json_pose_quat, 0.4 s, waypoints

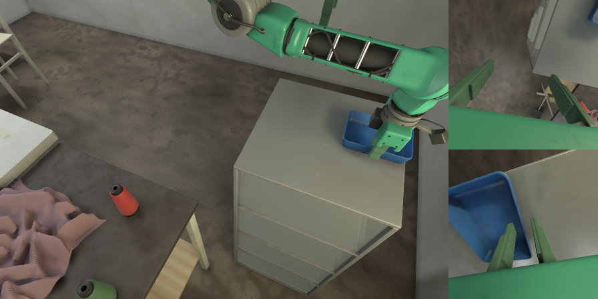R 546 -293 199, 0 9 -100, 0 -100 -9, 29. L 330 -5 378, 0 0 -100, 0 -100 0, 104. Camera 392 -799 728, -28 54 -79, 91 42 -3
{"right": {"position": [0.546, -0.293, 0.199], "rotation": [0.044, -0.999, 0.001, 0.001], "gripper": 0.029}, "left": {"position": [0.330, -0.005, 0.378], "rotation": [0.000, -1.000, 0.000, 0.000], "gripper": 0.104}}

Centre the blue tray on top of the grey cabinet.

{"right": {"rotation": [0.041, -0.999, 0.001, -0.001], "gripper": 0.000}, "left": {"position": [0.330, -0.005, 0.377]}}
